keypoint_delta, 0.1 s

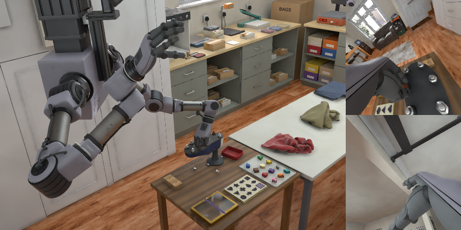R 1 261 944, 98 -11 15, -3 -90 -44, 96, tips 15 -12 123, 26 105 124, 5 106 125, -16 106 122, -40 102 103. L 80 1042 1623, 0 100 0, 56 0 83, 11, tips 15 -32 124, 21 -58 125, 5 -58 125, -11 -40 65, -27 -38 59. Base. Camera 1232, -3 46 89, 100 7 0

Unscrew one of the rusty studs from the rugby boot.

Ri500500500r500500500 L501500501493500491506500508t503474490i499512495m500509494r500500498l500500497 B500500500
